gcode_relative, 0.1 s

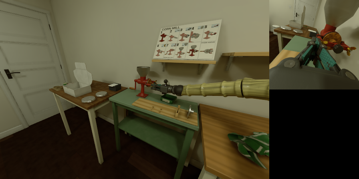R 943 -98 1011, 54 84 -7, 84 -54 0, 0. Camera 143 7 1284, 93 7 -36, 8 -100 0

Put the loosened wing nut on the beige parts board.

G91 G1 X2.8 Y-5.2 Z0.9 A2.3 B3.2 C0.5 S0.0
